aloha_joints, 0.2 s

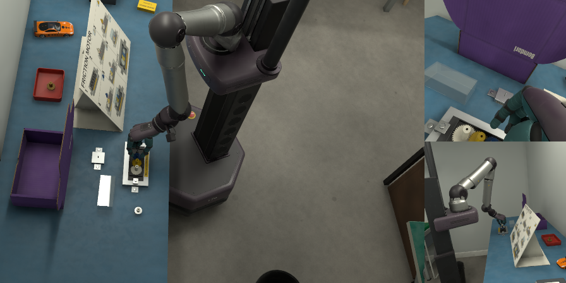R joints -22 61 18 123 43 -54 14, 429 210 74, 17 28 -95, 91 -41 4, 10, tips 15 29 125, 15 65 125, 6 44 74, -10 40 66, -22 40 59. Torso joints 831. Base. Camera 860 940 1730, -37 -36 -86, -88 43 20
[-0.376, 1.058, 0.313, 2.146, 0.745, -0.951, 0.243, 0.10, 0.015, 0.029, 0.125, 0.015, 0.065, 0.125, 0.006, 0.044, 0.074, -0.010, 0.040, 0.066, -0.022, 0.040, 0.059, 0.831, 0.000, 0.000, 0.000]

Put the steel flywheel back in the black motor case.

[-0.461, 1.049, 0.335, 2.016, 0.892, -0.884, 0.108, 0.10, 0.015, 0.030, 0.124, 0.015, 0.065, 0.126, 0.006, 0.044, 0.074, -0.010, 0.040, 0.066, -0.021, 0.039, 0.060, 0.831, 0.000, 0.000, 0.000]
